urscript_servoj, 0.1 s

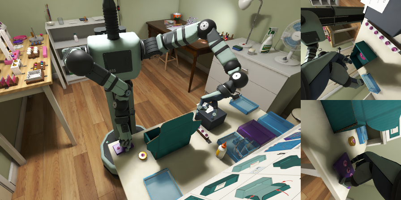R joints 112 -7 47 115 67 30 10, 448 -61 12, 9 -34 -94, 97 25 0, 34, tips 12 8 105, 13 71 106, 5 37 54, -9 36 48. L joints 136 46 4 81 -24 -70 -166, 516 308 170, 55 -48 -68, 77 60 20, 37, tips 13 -5 104, 13 -72 105, 5 -37 62, -8 -34 55. Torso joints 741. Base. Camera 919 -78 670, -73 24 -63, 31 95 0
servoj([1.9607, -0.1227, 0.8158, 2.0134, 1.1612, 0.5291, 0.1811]) # right
rq_move(148) # right
set_thumb([0.012, 0.008, 0.105]) # right
set_index([0.013, 0.071, 0.106]) # right
set_middle([0.005, 0.037, 0.054]) # right
set_ring([-0.009, 0.036, 0.048]) # right
servoj([2.3691, 0.7971, 0.0718, 1.4119, -0.4155, -1.2205, -2.9022]) # left
rq_move(138) # left
set_thumb([0.013, -0.005, 0.104]) # left
set_index([0.013, -0.072, 0.105]) # left
set_middle([0.005, -0.037, 0.062]) # left
set_ring([-0.008, -0.034, 0.055]) # left
set_torso([0.741])
set_base([0.000, 0.000, 0.0000])

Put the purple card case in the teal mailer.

servoj([1.9592, -0.1236, 0.8156, 2.0136, 1.1601, 0.5286, 0.1811]) # right
rq_move(195) # right
set_thumb([0.013, 0.023, 0.103]) # right
set_index([0.014, 0.056, 0.104]) # right
set_middle([0.005, 0.037, 0.053]) # right
set_ring([-0.008, 0.036, 0.047]) # right
rq_move(153) # left
set_thumb([0.013, -0.009, 0.104]) # left
set_index([0.013, -0.070, 0.105]) # left
